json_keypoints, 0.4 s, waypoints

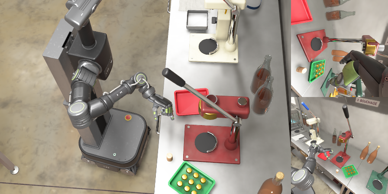R 473 -209 269, 22 -66 -72, 97 25 7, 39, tips 16 12 113, 17 85 113, 6 50 71, -12 46 64, -26 44 58. Camera 763 -991 1916, -21 45 -86, 95 30 -8
{"arm": {"points": [446.7, -129.3, 354.5, 444.5, -216.1, 266.6, 501.3, -201.6, 270.4], "thumb": [16.4, 12.3, 113.4], "index": [16.7, 84.5, 112.6], "middle": [6.3, 50.0, 70.6], "ring": [-12.1, 46.3, 63.6], "little": [-26.1, 43.8, 58.0]}}

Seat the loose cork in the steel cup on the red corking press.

{"arm": {"points": [474.5, -171.9, 188.2, 480.4, -273.1, 117.4, 536.5, -254.6, 120.5], "thumb": [15.6, 11.5, 113.4], "index": [16.2, 87.8, 111.9], "ring": [-12.2, 46.3, 63.7], "little": [-25.2, 43.8, 58.0]}}
